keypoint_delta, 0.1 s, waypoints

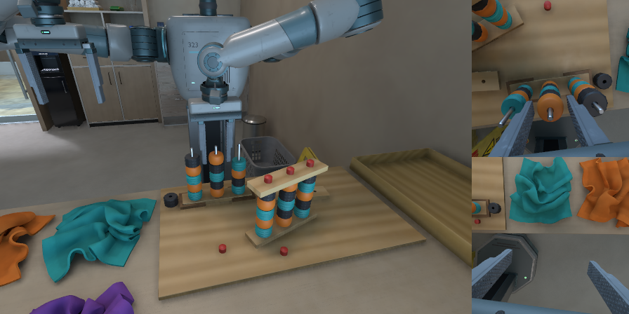R -413 183 628, 0 100 0, -99 0 -11, 128. L -50 342 613, 0 100 0, -97 0 -24, 56. Base. Camera 495, 1 48 87, 100 -2 0

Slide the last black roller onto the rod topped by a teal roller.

R500500500500500500500500500 L494490510502500500502500500 B500500500
